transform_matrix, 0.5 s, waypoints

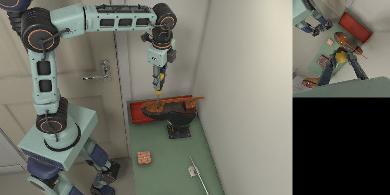R 363 260 1208, 0 1 -100, 18 98 1, 32. Base. Camera 542 -382 1891, -22 61 -76, 94 34 0
matrix: -0.984 0.180 0.001 0.363 0.180 0.984 0.006 0.260 0.000 0.007 -1.000 1.208; gripper: 0.032
base: 0.000 0.000 0.000

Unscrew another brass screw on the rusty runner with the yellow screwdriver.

matrix: -0.518 0.855 0.006 0.363 0.855 0.518 0.004 0.258 0.000 0.007 -1.000 1.237; gripper: 0.000
